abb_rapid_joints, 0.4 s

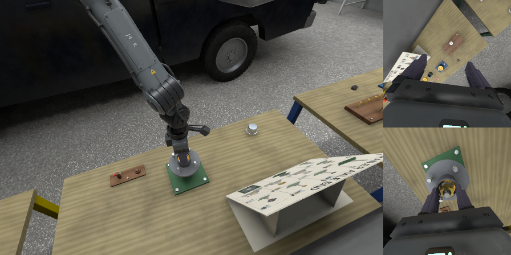R joints 44 93 -98 109 -36 -13 -145, 208 -525 153, 1 0 -100, 89 -45 1, 41. L joints -25 136 32 94 -69 39 -124, 518 386 634, 18 -10 -98, -94 -31 -14, 94. Torso joints 615. Base. Camera 545 -673 696, -58 34 -74, 58 81 -8
T_ROB_R: MoveAbsJ [44.0,93.3,-98.3,108.7,-36.4,-12.8,-144.5], vmax, fine, tool0;
T_ROB_R: g_MoveTo 41.2;
T_ROB_L: MoveAbsJ [-25.1,135.7,31.6,93.7,-69.3,39.0,-124.2], vmax, fine, tool0;
T_ROB_L: g_MoveTo 94.0;
Set_torso [615.0];
Set_base [0.0,0.0,0.0];

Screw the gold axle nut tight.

T_ROB_R: g_MoveTo 17.9;
Set_base [0.1,-0.1,0.0];
